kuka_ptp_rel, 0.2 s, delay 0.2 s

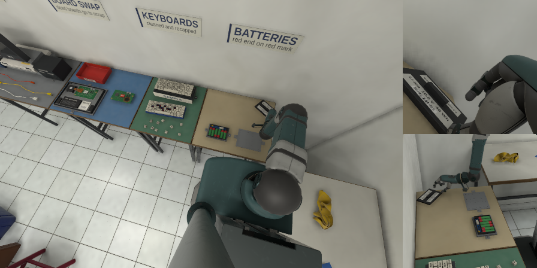R joints 15 102 72 -68 -1, 657 -145 43, 57 -16 -80, 78 -20 60, 25, tips 15 19 125, 15 75 125, 6 44 74. Torso joints 933. Camera -5 187 1040, 36 9 -93, 25 -97 0

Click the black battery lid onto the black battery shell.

PTP_REL {A1 -0.37, A2 -2.55, A3 -4.52, A4 18.11, A5 12.33}
GRIP(25.6)
